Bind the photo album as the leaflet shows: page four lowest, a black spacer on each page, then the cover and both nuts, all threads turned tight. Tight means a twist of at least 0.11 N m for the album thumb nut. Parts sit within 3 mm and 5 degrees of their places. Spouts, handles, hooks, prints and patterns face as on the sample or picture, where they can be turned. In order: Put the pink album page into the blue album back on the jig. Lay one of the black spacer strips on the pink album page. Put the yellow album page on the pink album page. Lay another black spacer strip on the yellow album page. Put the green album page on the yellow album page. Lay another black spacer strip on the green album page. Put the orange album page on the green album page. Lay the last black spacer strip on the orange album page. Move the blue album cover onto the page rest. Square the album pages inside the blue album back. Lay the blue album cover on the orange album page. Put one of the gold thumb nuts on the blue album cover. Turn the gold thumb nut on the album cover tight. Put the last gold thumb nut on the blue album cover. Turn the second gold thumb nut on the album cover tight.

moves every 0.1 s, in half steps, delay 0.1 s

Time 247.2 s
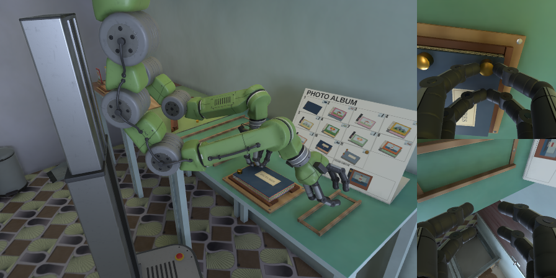C527 R582627402568573492565446553030t518477647i518522646m482522646r482477646e464597417 L540642470505600493582500557013t519514646i518485646m482495643r482506643e465590500

L482498498500612500500
L482498502500614500500e502498500
L483498506500614500500r500484491e504498500
L483498508500612500500e504496500
L485498512500612500500
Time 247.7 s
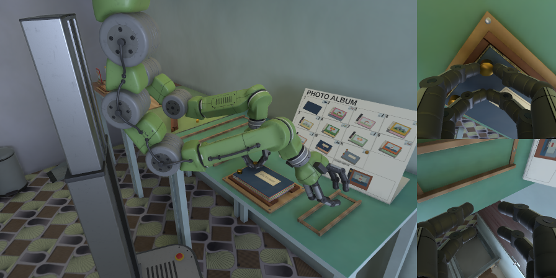C527 R582627402568573492565446553030t518477647i518522646m482522646r482477646e464597417 L536642469497600492592500461013t518514646i518485646m482495643r482506643e466589500

L487498513500614500500
L492498515500612500500
L494498517500608500500
L495498515500590500500
L497498510500568500500
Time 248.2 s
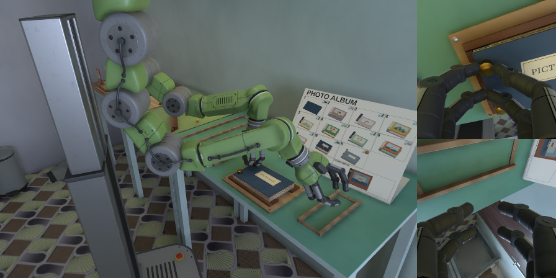C527 R582627402568573492565446553030t518477647i518522646m482522646r482477646e464597417 L534642473491600499518500402014t519514646i518485646m482495643r482506643e467587499

L497498506500538500500
Lt500484493i499524489m500513493r500487493
Lt500482492i499526487m500515492r500485492
Li499526487
Lt499486494i499520491m500512494r500488494
Lt500495498i500507497m500504498r500496498
